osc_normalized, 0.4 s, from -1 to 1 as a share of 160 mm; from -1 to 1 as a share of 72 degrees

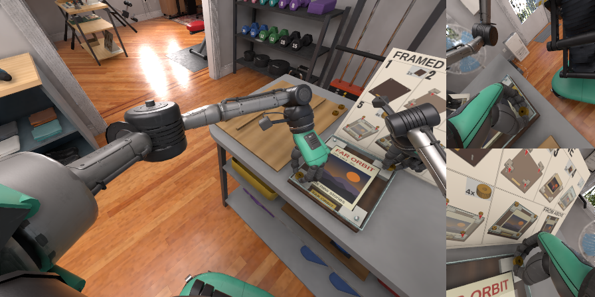R 583 -318 843, 1 1 -100, 40 -92 0, 14, tips 14 32 124, 24 60 125, 7 61 125, -10 43 56, -22 42 51. L 472 -69 843, 0 -1 -100, 66 75 -1, 14, tips 16 -33 124, 25 -62 126, 6 -61 124, -10 -43 56, -22 -42 51. Base. Head 19 42. Camera 130 28 1296, 61 25 -75, 33 -94 -4

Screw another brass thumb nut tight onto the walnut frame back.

[-0.003, 0.005, 0.003, 0.000, 0.000, -0.203, 0.99, 0.009, 0.005, -0.002, 0.000, 0.000, 0.000, 0.000, 0.000, 0.000, 0.000, 0.000, 0.000, 0.000, 0.000, 0.000, 0.000, -0.003, -0.001, -0.003, 0.001, -0.200, 1.00, -0.006, 0.001, 0.001, 0.000, 0.000, 0.000, 0.000, 0.000, 0.000, 0.000, 0.000, 0.000, 0.000, 0.000, 0.000, 0.000, 0.000, 0.000, 0.000, 0.000]
